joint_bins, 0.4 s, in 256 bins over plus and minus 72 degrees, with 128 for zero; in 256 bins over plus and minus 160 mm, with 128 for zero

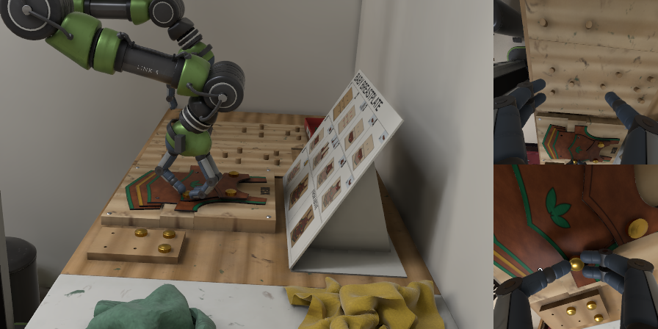R joints 1 7 68 14 -112 22, 421 -203 10, 1 -1 -100, 93 -38 1, 12, tips 0 -15 128, 12 15 130, -12 15 129. L joints -10 -16 108 -4 -52 -173, 419 167 104, -1 -1 -100, 100 -8 -1, 89, tips 0 53 145, 12 -52 147, -12 -53 146. Torso joints 832. Base. Camera 465 -1261 453, 6 94 -33, 100 -5 4

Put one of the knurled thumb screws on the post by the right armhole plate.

137 116 142 159 164 193 22 128 128 128 128 128 128 128 128 128 128 128 128 128 128 128 180 128 128 128 128 128 128 128 128 128 128 128 128 128
